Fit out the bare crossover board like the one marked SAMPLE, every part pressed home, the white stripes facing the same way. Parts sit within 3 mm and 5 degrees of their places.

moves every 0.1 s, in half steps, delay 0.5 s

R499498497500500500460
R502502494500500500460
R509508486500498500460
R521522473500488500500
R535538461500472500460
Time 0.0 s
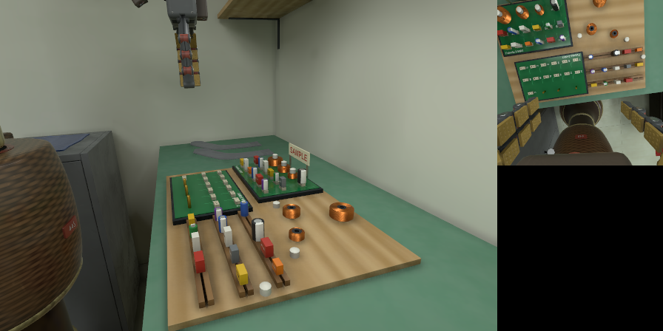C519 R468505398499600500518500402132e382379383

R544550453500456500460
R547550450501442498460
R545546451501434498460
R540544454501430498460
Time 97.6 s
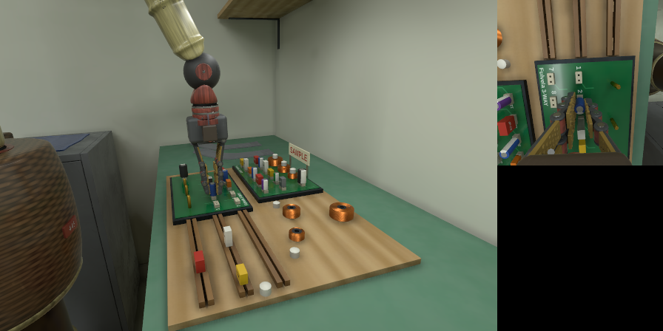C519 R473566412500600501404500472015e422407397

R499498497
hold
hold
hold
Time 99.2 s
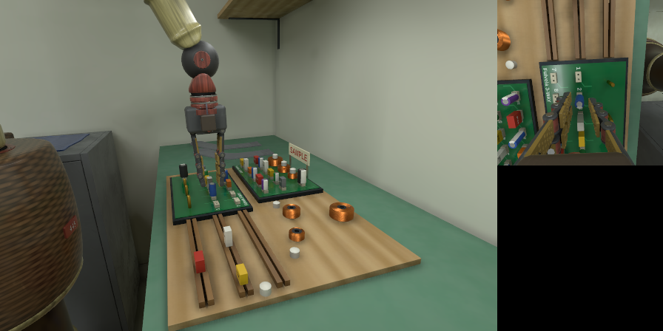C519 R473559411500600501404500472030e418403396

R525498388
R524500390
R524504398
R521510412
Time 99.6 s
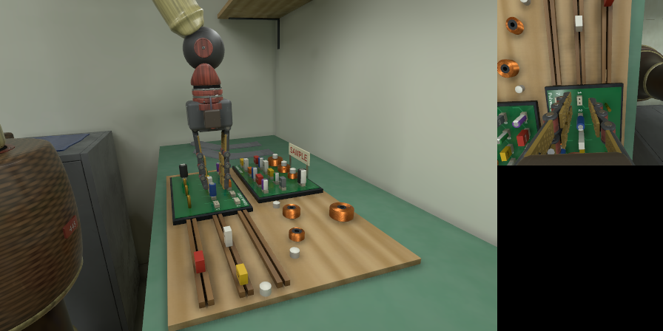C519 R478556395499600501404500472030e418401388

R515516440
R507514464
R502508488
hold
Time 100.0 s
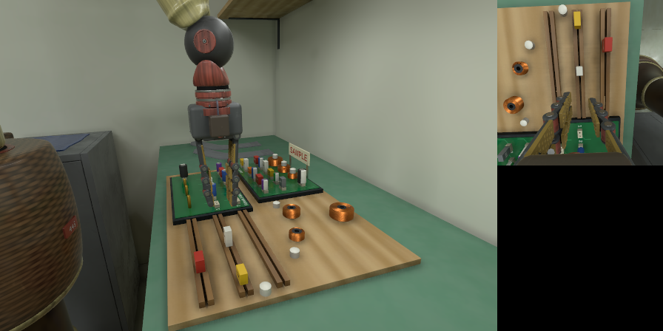C519 R482556375499600501404500472030e420402376

R497498501498500499500
hold
R497498501
R497500501
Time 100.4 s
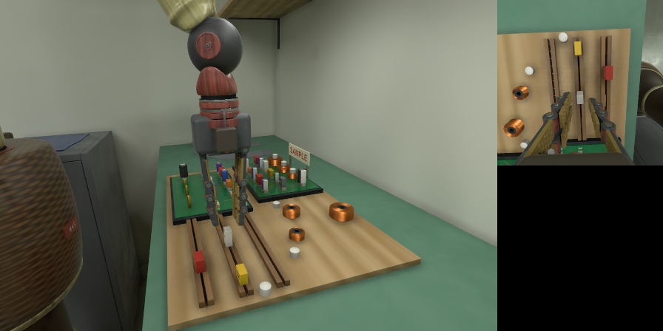C519 R486559362499600501404499472030e424406369

R497508501
R497522501
R497538501
R497542501
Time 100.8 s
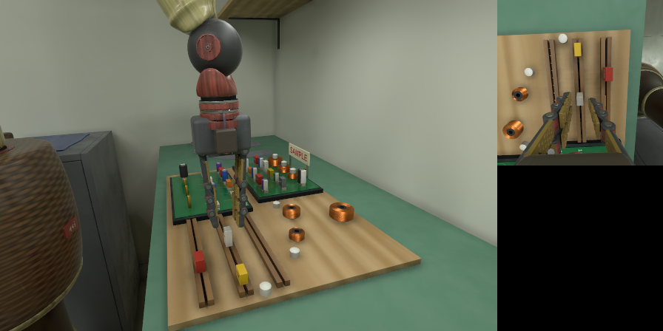C519 R486560361499600500404499472030e424406369

R497534501
R497518501500500500470
R496508501
R498500499
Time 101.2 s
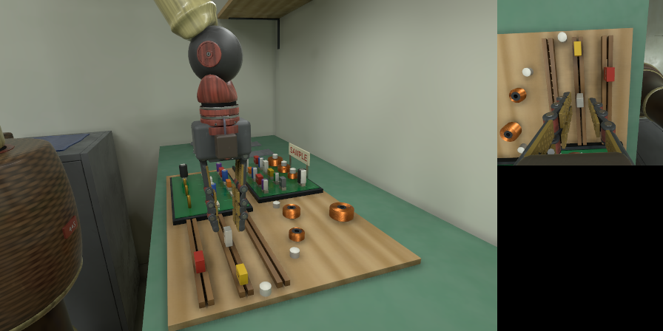C519 R486563362499600500404499472030e425408369

hold
hold
hold
hold
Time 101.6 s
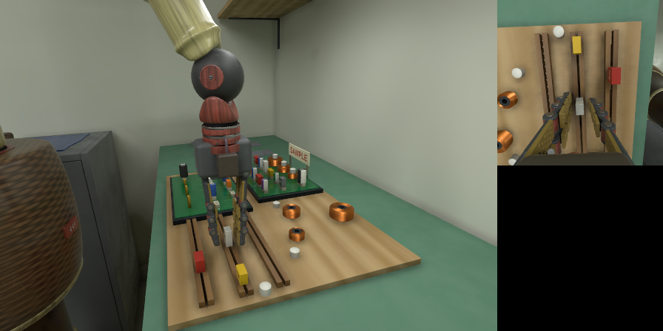C519 R486570362499600500404499472030e429412369

hold
hold
hold
R497488501
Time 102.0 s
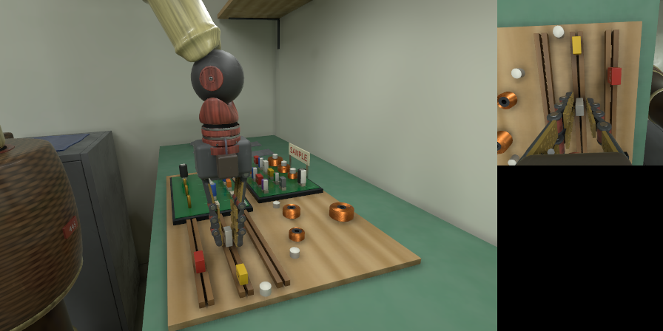C519 R486570362499600500404499472018e430413369

R497474501
R498460506
R498448512
R499448531
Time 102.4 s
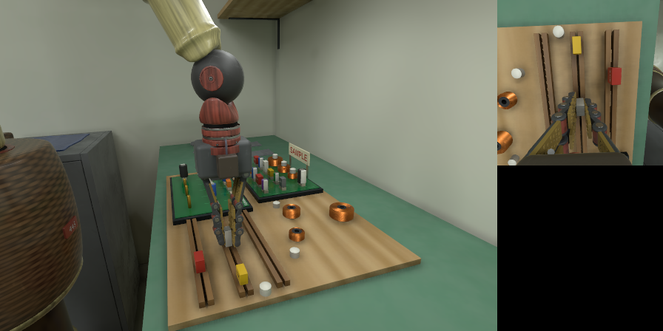C519 R486570362499600500404499472012e430413369

R500454554
R498470581500500500500
R499480598
R497488608
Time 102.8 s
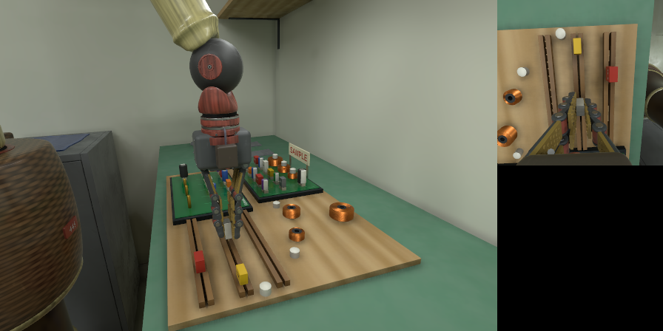C519 R486565362499600500404499472012e427410369

R498492613
R499496611
R497500610
R497502604502498501500
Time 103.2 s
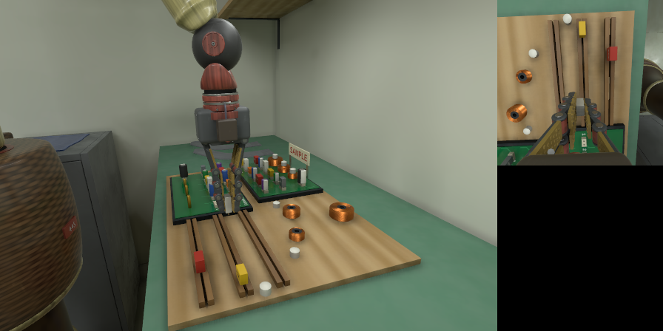C519 R486557374499600500404499472012e423405375

R496506593
R498510573
R498512546503500499500
R500510521
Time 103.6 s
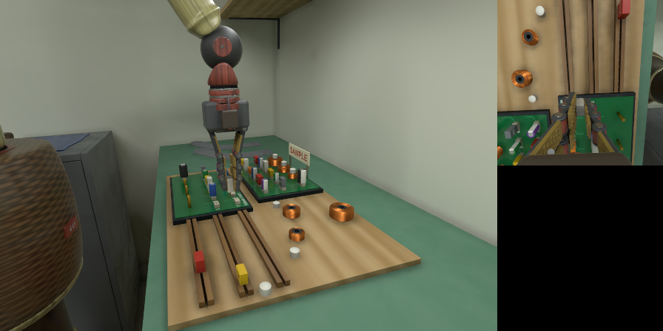C519 R486556397499600499404499472012e422404387

R497508503
hold
R499500497
hold
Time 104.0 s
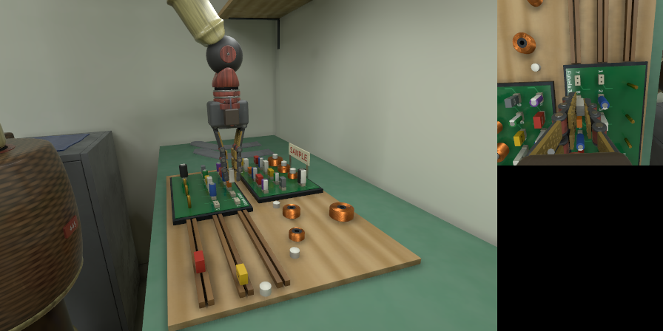C519 R485558413499600499404499472012e423406397

hold
hold
hold
hold
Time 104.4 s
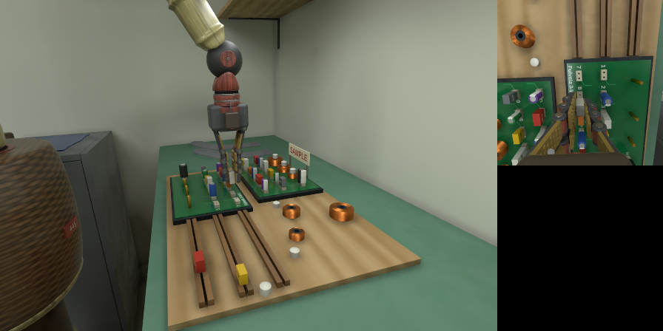C519 R486560416499600500404499472012e424408398

R497496495
hold
hold
R499496497
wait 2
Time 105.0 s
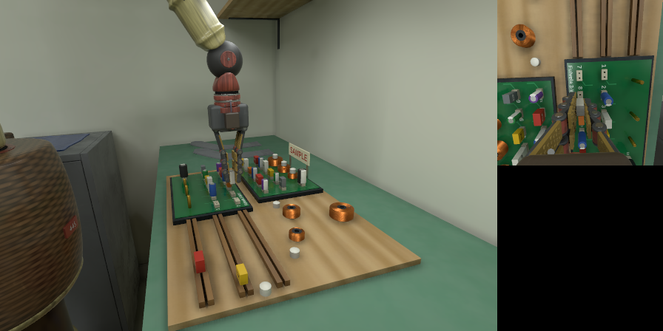C519 R486560416499600500404499472012e424408398

R499506497
R499516497502500501500
R499520497
R501514498
R499510497
R497508497
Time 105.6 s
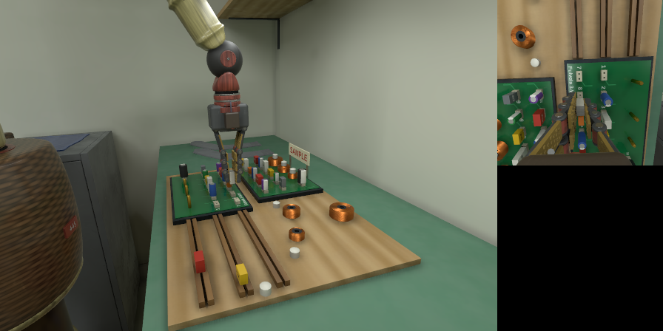C519 R486560416499600500404499472012e424408398

R499508497
R499510497
R499512497
R497512497
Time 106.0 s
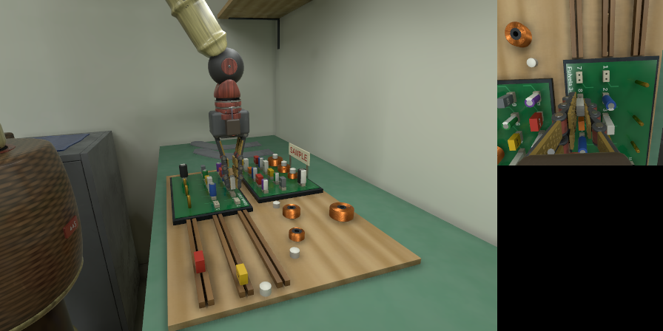C519 R486564416499600501404499472012e426410398

R497518497
R497522497
R497522497
hold
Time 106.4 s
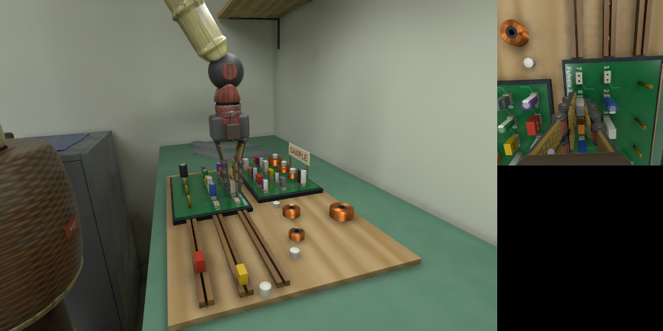C519 R486567416499600501404499472012e427412399

hold
R497510497500500500518
R499500497
R499496497
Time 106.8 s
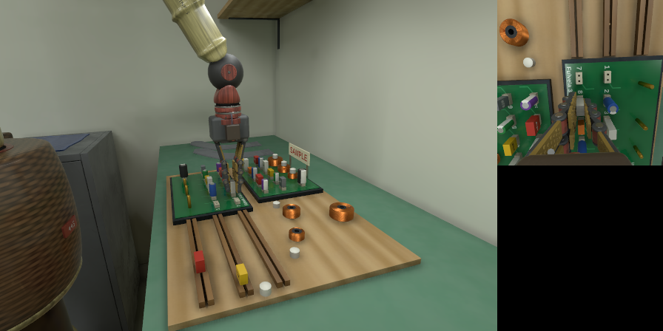C519 R486567416499600501404499471012e428413399

hold
hold
hold
hold
R497494497
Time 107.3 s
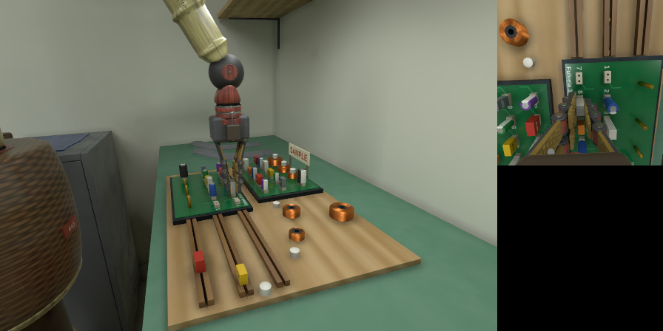C519 R486567416499600500404499471012e428413399

R499486497
R499472497
R499454497
R497446491
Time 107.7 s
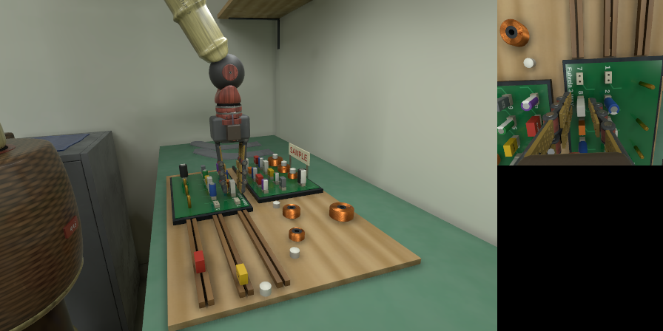C519 R486567416499600500404499472030e428412399

R494452471
R490468445
R486484416
R484494397
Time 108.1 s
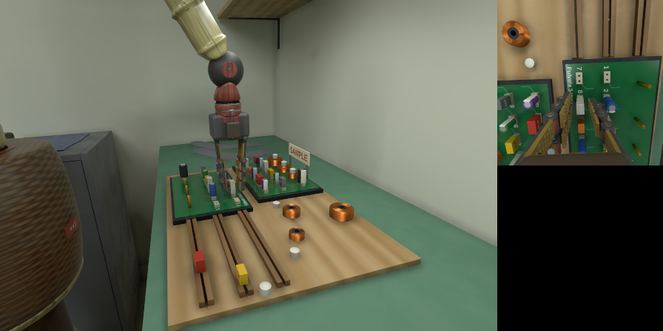C519 R486565416499600501404499472030e426411399

R481498387
R481496387
R481496387
R482496385498502499500
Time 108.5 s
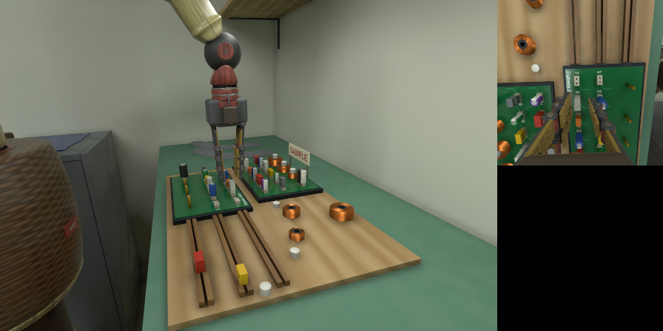C519 R485556411499600501404499471030e421405395

R480500385
R481498387
R481498387
R482498390
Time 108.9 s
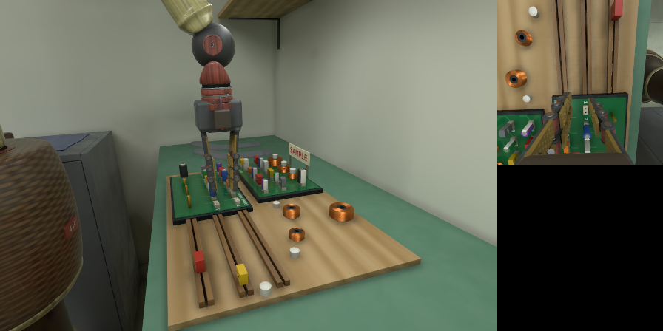C519 R482556389499600501404499471030e419402384

R483510407
R489522429
R492530458
R497526482496500499500
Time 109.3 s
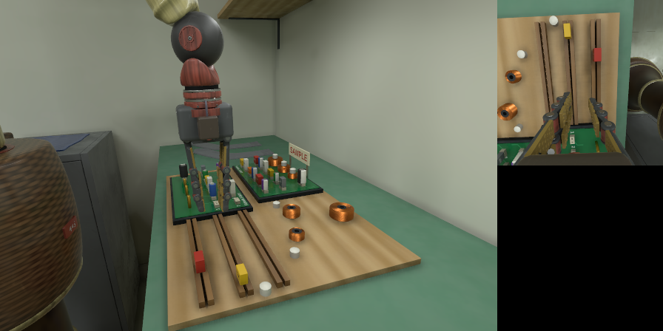C519 R479556369499600502404500472030e418401372

R497516497
hold
hold
hold
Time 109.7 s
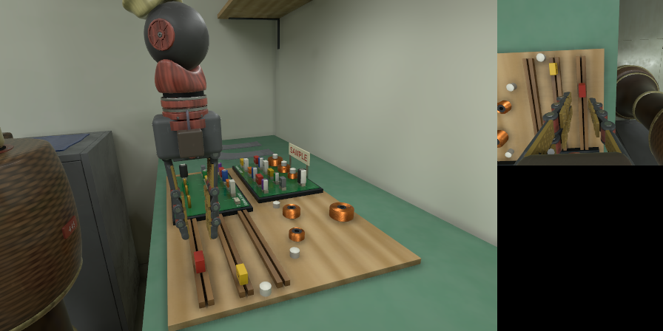C519 R475558348499600502404500472030e417403362

hold
hold
hold
R498496506
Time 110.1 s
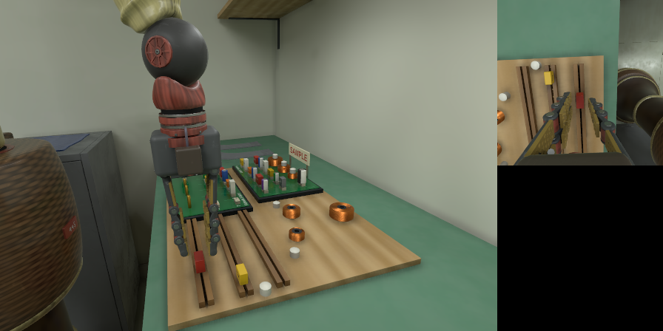C519 R475562345500600500404500472030e419405360

hold
hold
hold
R499504504
R499510504
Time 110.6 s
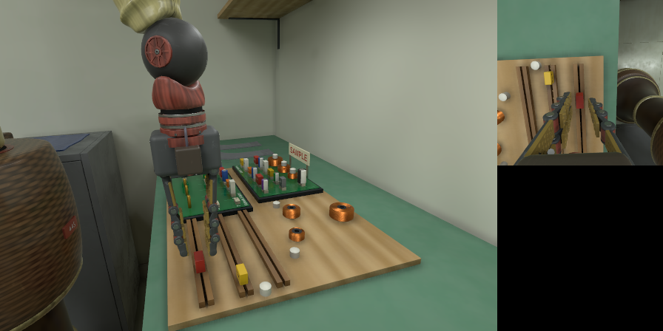C519 R475562345500600500404500472030e419405360

R497522503500502500500
R497528503
R497528503
R499518502500500500470
R497510501
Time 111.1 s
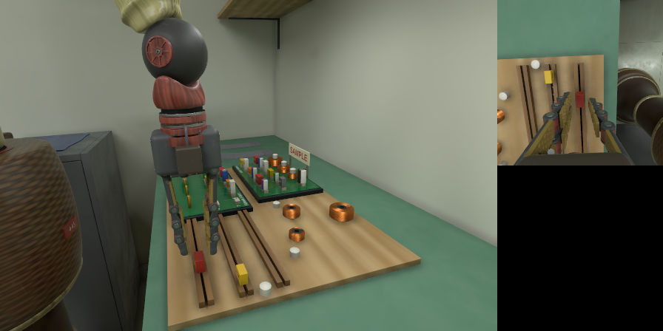C519 R475562346500600500404500472030e420405361

R497504501
hold
hold
hold
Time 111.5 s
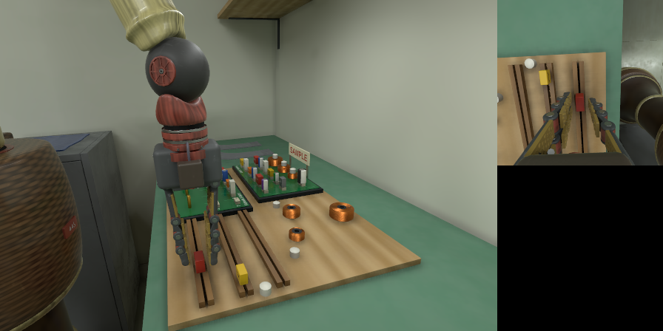C519 R475568346499600500404499473030e423409360

hold
hold
hold
Re511496499
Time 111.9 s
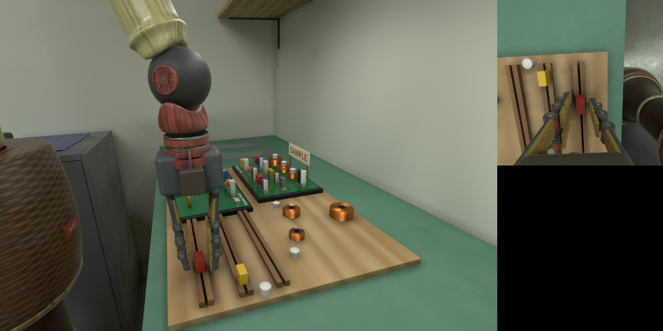C519 R475570346499600500404499473030e424410360

R497492501
R497480501
R497466501
R497454510
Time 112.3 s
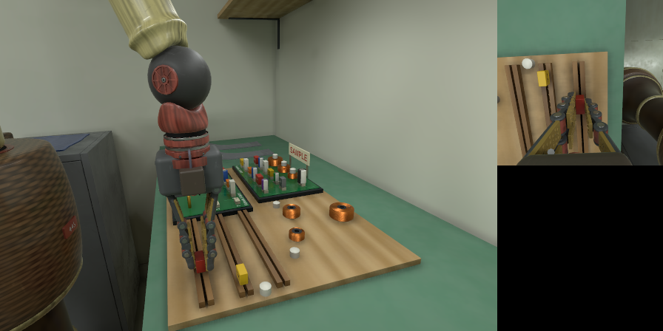C519 R475570346499600500404499473015e424410360

R497448522
R500452546
R503460570
R502474595
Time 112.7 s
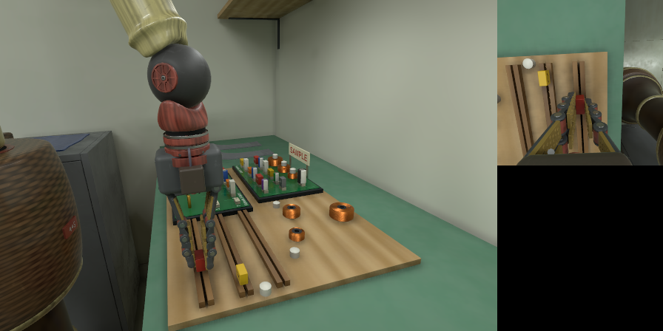C519 R475569346499600500404499473014e424409360

R500484607
R500492613500498500500
R500496613
R500500613503498499500
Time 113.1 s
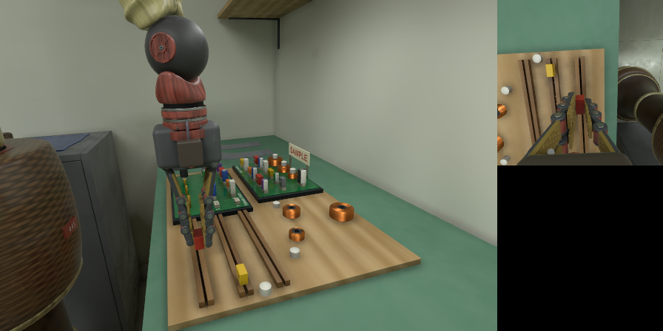C519 R475559350499600500404500473014e419403363

R501500609
R502504601
R500508588
R500512561
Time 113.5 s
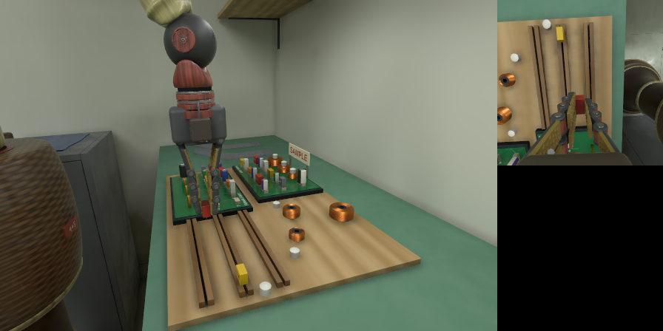C519 R476556368499600499404499473014e417400375

R499510535
R498510512
R497506501
R499502497502500501500
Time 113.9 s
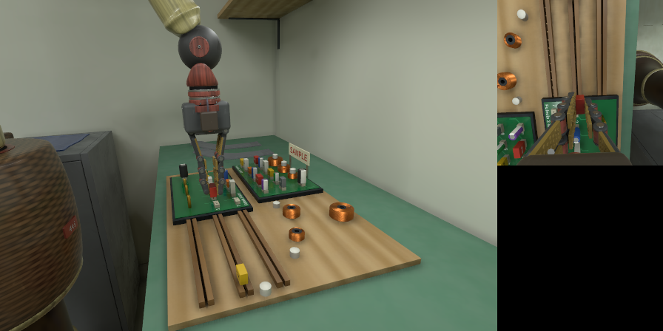C519 R476557392500600499404499472014e417401386

hold
hold
hold
hold
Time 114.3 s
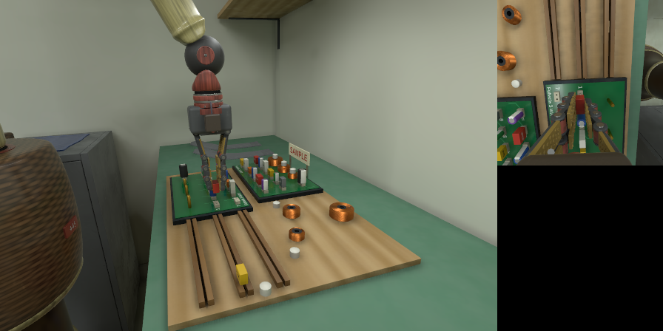C519 R476559402499600499404499472014e419403391

hold
R500496494
hold
hold
hold
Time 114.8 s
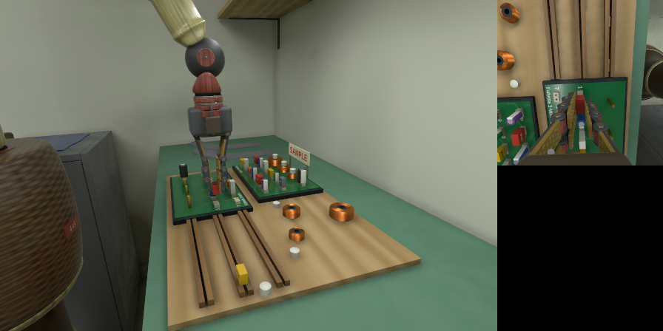C519 R476560402499600500404499472014e420403391

R496508499
R496518499
R496520499501500503500
R500516500
R499512497
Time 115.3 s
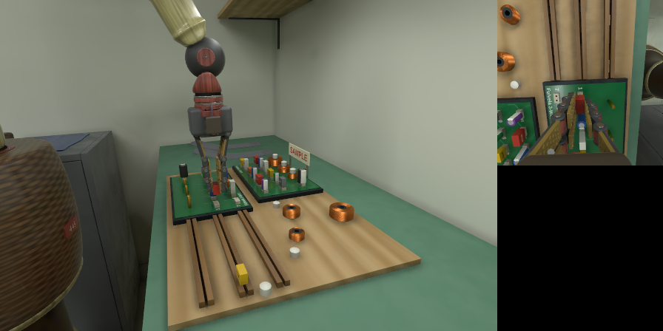C519 R477560401499600500404499472014e420403391

R497510497
R496506499
R496508499
R498512499
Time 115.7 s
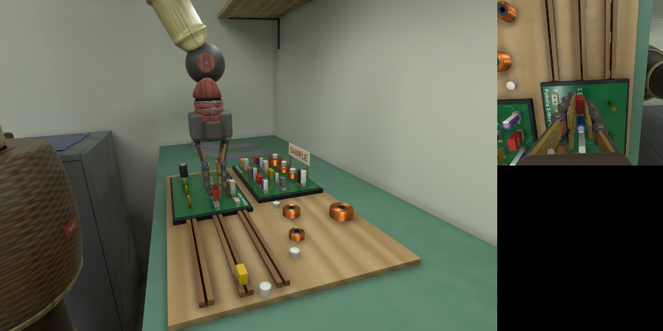C519 R476563401499600500404499472014e422405391

R497514497
R497518497
R497524497500500500500
R497526497
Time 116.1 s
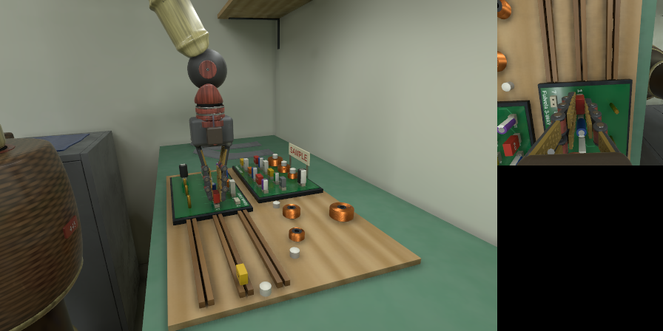C519 R476566401498600501404498472014e423407391

hold
hold
R497510497502500501516
R497500497
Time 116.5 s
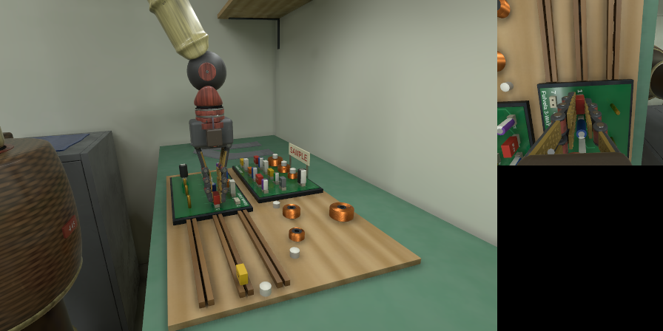C519 R476566401499600501404499472014e424408391

R499498497
hold
hold
hold
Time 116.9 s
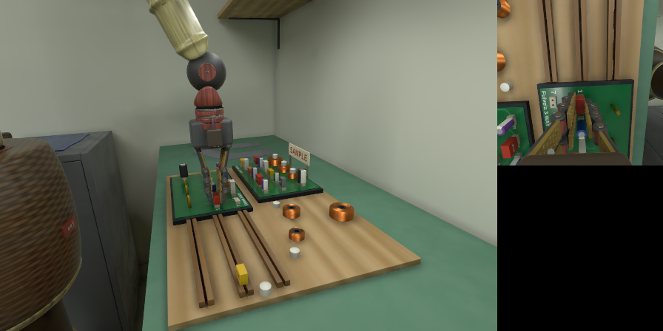C519 R476567402499600500404499472014e425409391

hold
R496494499500500500500
R496484499
R497472497
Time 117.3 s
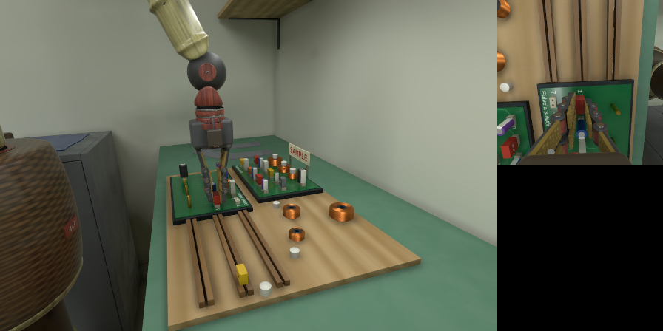C519 R476567402499600500404499472015e424408391

R500464492
R503462482
R509468457
R518476430
